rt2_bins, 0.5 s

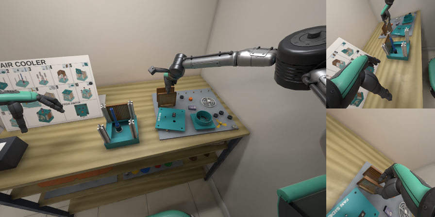R 649 -181 132, 0 0 -100, 100 -7 0, 8, tips 15 31 124, 16 63 125, 6 44 74, -10 40 66, -22 39 59. L 501 322 192, -13 -11 -98, -64 77 0, 96, tips 15 12 123, 21 -106 124, 4 -106 125, -13 -107 122, -28 -104 102. Base. Head -14 41. Camera 108 -20 550, 69 -18 -70, -23 -97 1

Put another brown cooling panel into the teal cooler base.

0 128 129 114 128 128 128 233 128 128 128 128 128 128 128 128 128 128 128 128 128 128 128 128 128 128 128 128 128 0 128 128 128 128 128 128 128 128 128 128 128 128 128 128 128 128 128 128 128 128
